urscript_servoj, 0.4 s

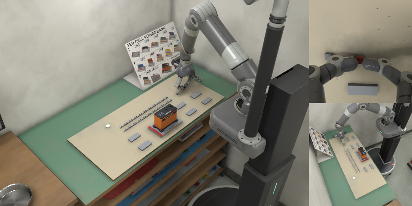R joints -5 51 -21 100 19 40 40, 602 -111 29, 0 0 -100, 10 -99 0, 7, tips 0 -17 158, 30 121 160, 0 13 160, -30 121 160. Torso joints 859. Base. Camera -597 1073 1278, 61 -48 -63, -63 -78 0
servoj([-0.0850, 0.8886, -0.3691, 1.7489, 0.3356, 0.7008, 0.6960])
rq_move(244)
set_thumb([0.000, -0.017, 0.158])
set_index([0.030, 0.121, 0.160])
set_middle([0.000, 0.013, 0.160])
set_ring([-0.030, 0.121, 0.160])
set_torso([0.859])
set_base([0.000, 0.000, 0.0000])

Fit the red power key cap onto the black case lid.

servoj([-0.1594, 0.7461, -0.3761, 1.8534, 0.2141, 0.7048, 0.5892])
rq_move(255)
set_thumb([0.000, -0.014, 0.156])
set_index([0.030, 0.113, 0.167])
set_middle([0.000, 0.009, 0.158])
set_ring([-0.030, 0.113, 0.167])
set_base([0.000, 0.000, 0.0002])
